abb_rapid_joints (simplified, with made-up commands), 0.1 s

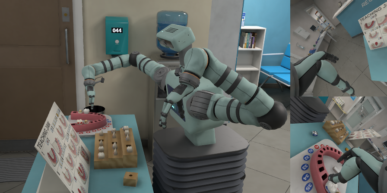R joints 62 98 -62 89 -65 82 70, 456 -419 105, 1 -1 -100, 13 99 -1, 28, tips 12 11 104, 12 67 106, 5 36 60. L joints 122 132 -67 127 139 -123 93, 318 447 361, 0 0 -100, -86 -50 0, 81, tips 13 10 103, 18 -89 104, 3 -90 105. Torso joints 184. Base. Camera 669 1290 736, -28 -91 -32, -96 29 3
T_ROB_R: MoveAbsJ [61.7,97.8,-62.1,89.4,-64.7,82.3,69.9], v10, fine, tool0;
T_ROB_R: g_MoveTo 28.1;
T_ROB_R: Set_thumb [12.4,10.9,104.4];
T_ROB_R: Set_index [12.1,67.0,105.7];
T_ROB_R: Set_middle [5.4,36.3,59.6];
T_ROB_L: MoveAbsJ [121.8,131.7,-67.1,127.0,139.3,-122.8,93.2], v10, fine, tool0;
T_ROB_L: g_MoveTo 80.6;
T_ROB_L: Set_thumb [12.7,10.3,103.3];
T_ROB_L: Set_index [17.8,-89.1,104.3];
T_ROB_L: Set_middle [3.4,-89.6,105.2];
Set_torso [183.6];
Set_base [0.0,0.0,0.0];

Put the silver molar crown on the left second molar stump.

T_ROB_R: MoveAbsJ [61.9,99.5,-61.6,100.2,-67.5,87.7,60.7], v500, fine, tool0;
T_ROB_R: g_MoveTo 28.2;
T_ROB_R: Set_thumb [12.5,11.1,104.4];
T_ROB_R: Set_index [12.1,67.2,105.7];
T_ROB_R: Set_middle [5.4,36.4,61.1];
Set_base [0.2,0.0,0.0];
